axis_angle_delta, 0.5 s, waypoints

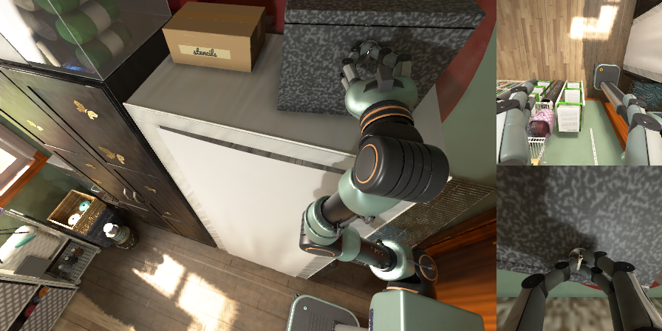R 371 -416 1912, 17 -99 0, 95 16 -26, 2, tips 0 -10 145, 12 11 147, -12 6 146. L 324 498 1538, 0 0 -100, 0 -100 0, 126, tips 0 75 145, 12 -74 147, -12 -74 147. Camera 439 -3 2140, 21 -50 -84, -95 -32 -5

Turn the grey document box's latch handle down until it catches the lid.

right position: -0.5 2.9 0.3; rotation: -0.28 0.91 -0.31 0.2; gripper: 1.4; thumb: 0.0 -0.7 0.0; index: 0.0 0.6 -0.1; middle: 0.0 0.9 0.0
left position: 0.0 -0.1 0.0
